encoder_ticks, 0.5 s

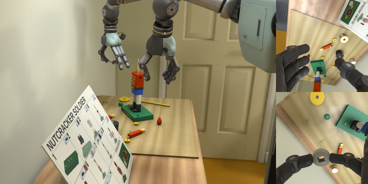R joints 112 25 -127 62 -75 29 -16, 667 -294 230, 1 0 -100, -77 64 -1, 25, tips 0 -23 129, 23 84 143, 0 19 130, -23 79 145. L joints 129 44 -120 110 -64 30 -17, 516 179 302, 3 -24 -97, 100 9 1, 45, tips 0 33 145, 23 -30 146, 0 -30 146, -23 -30 146. Torso joints 778. Base. Camera 668 1179 590, -8 -94 -32, -100 8 2
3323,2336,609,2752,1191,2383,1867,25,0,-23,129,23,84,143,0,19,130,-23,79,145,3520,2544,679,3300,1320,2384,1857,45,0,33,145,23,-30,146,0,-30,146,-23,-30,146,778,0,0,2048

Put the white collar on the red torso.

3469,2335,562,2873,1175,2461,1692,10,0,-19,127,23,89,140,0,13,128,-23,77,146,3520,2544,679,3300,1321,2384,1857,45,0,32,144,23,-30,146,0,-30,146,-23,-30,146,778,0,0,2048
